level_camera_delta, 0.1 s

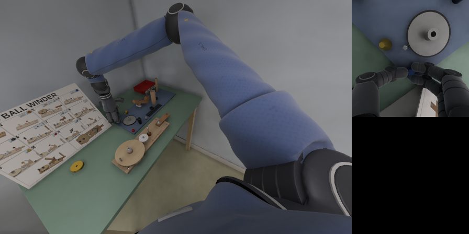R -391 564 545, 0 100 -1, 26 -1 -97, 5, tips 0 -16 159, 15 11 160, -15 11 160. Base. Camera 577, 0 70 71, 100 0 0

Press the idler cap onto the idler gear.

R500500500500500500496t500503499i500499499m500499499 B500500500
